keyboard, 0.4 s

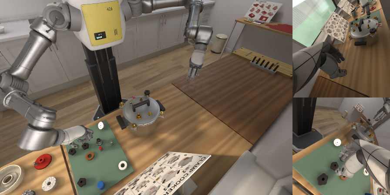R -303 631 316, 0 100 0, 69 0 72, 42, tips 14 22 134, 26 80 135, 7 80 136, -11 43 71. L 267 471 654, 0 100 0, 30 0 96, 32, tips 15 -27 135, 26 -74 136, 7 -75 136, -11 -43 71. Base. Camera 703, 1 71 71, 100 -2 0

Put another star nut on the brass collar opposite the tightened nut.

R> f34 e1 x5 thumb 0 4 0 index 0 -4 0 middle 0 -4 0 L> x1
